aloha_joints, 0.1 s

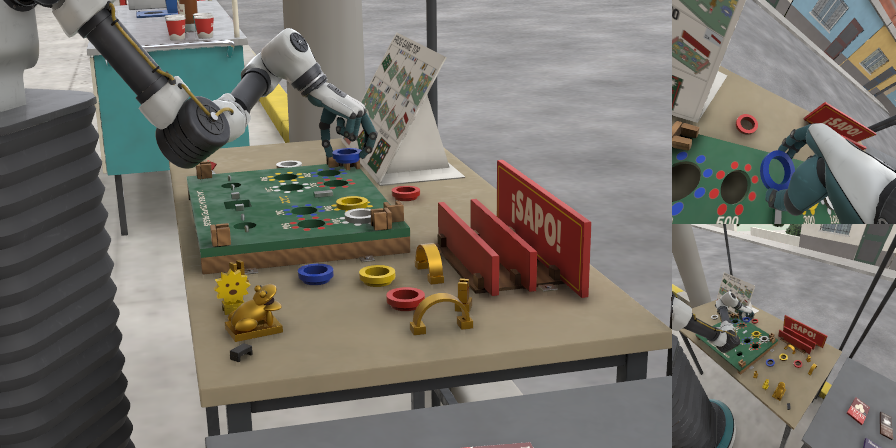R joints 7 34 100 -2 -97 74, 410 -503 122, 0 -1 -100, 25 -97 1, 51, tips 16 12 124, 24 78 125, 6 77 125, -10 42 56, -22 42 51. Torso joints 424. Base. Camera -1339 -1254 600, 87 39 -31, 40 -92 -4
[0.116, 0.598, 1.746, -0.034, -1.684, 1.295, 0.53, 0.016, 0.012, 0.124, 0.024, 0.078, 0.125, 0.006, 0.077, 0.125, -0.010, 0.042, 0.056, -0.022, 0.042, 0.051, 0.424, 0.000, 0.000, 0.000]

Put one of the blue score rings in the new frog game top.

[0.111, 0.607, 1.747, -0.022, -1.679, 1.302, 0.38, 0.016, 0.027, 0.123, 0.023, 0.071, 0.124, 0.006, 0.069, 0.123, -0.011, 0.043, 0.056, -0.022, 0.042, 0.051, 0.424, 0.007, 0.023, 0.055]
